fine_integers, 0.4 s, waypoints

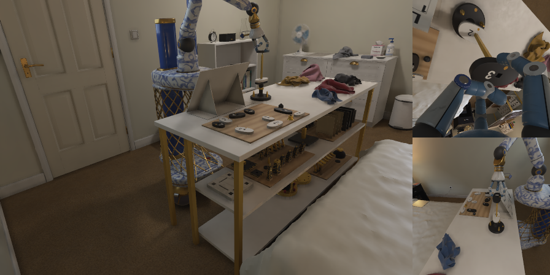R 387 333 1082, 0 32 -95, -1 95 31, 52, tips 0 28 103, 33 17 147, -32 17 147. Base. Camera 1458 -1053 1249, -70 59 -40, 66 75 -5
38698,33348,108179,-190,30961,5004,5159,0,2837,10252,3261,1663,14704,-3233,1677,14716,0,0,0

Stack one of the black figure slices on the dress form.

38716,33339,107045,-193,30948,5145,3666,0,2794,10213,1593,1516,14311,-1625,1486,14318,0,3,0
